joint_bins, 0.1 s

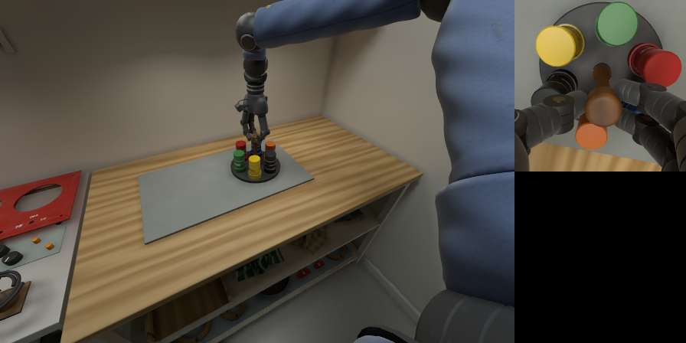R joints 124 33 -124 96 -73 26 130, 814 -235 1023, 0 1 -100, 94 33 0, 22, tips 0 -22 175, 15 22 177, -15 23 178. Torso joints 608. Base. Camera 138 -31 1434, 73 -23 -64, -30 -95 0

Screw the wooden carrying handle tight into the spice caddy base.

126 129 131 128 125 126 113 12 128 128 128 128 128 128 128 128 128 128 128 128 128
